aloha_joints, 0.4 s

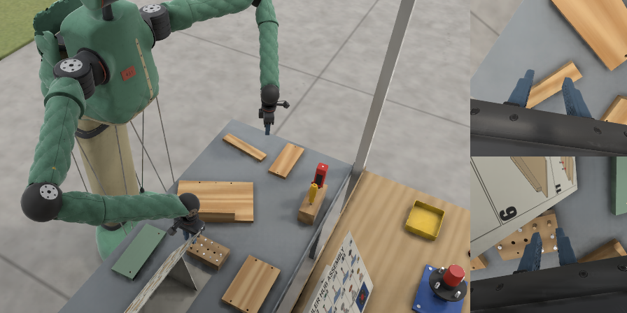R joints 87 60 -120 116 -108 62 151, 618 -337 107, 0 0 -100, -100 0 0, 23. L joints 95 63 -128 119 74 -59 -91, 598 362 131, 1 -1 -100, 50 -87 1, 45. Torso joints 852. Base. Camera 1259 -1173 1612, -34 62 -71, 87 49 2
[1.656, 1.108, -2.230, 2.082, 1.286, -1.036, -1.580, 0.41, 1.511, 1.054, -2.091, 2.022, -1.879, 1.076, 2.630, 0.21, 0.852, 0.000, 0.000, 0.000]

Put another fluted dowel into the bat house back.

[1.657, 1.109, -2.230, 2.083, 1.287, -1.037, -1.580, 0.41, 1.461, 1.018, -2.116, 1.973, -1.918, 1.017, 2.646, 0.21, 0.851, 0.000, 0.000, 0.000]
